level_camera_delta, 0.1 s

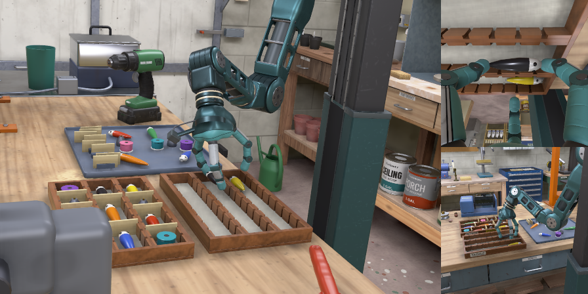R 44 436 1193, 29 95 11, 13 -15 98, 82, tips 0 -50 153, 45 26 153, -40 23 152. Base. Camera 490, 2 30 95, 100 -8 0

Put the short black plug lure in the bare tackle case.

R500513500500500500497t500503500i498498500m500500500 B500500500
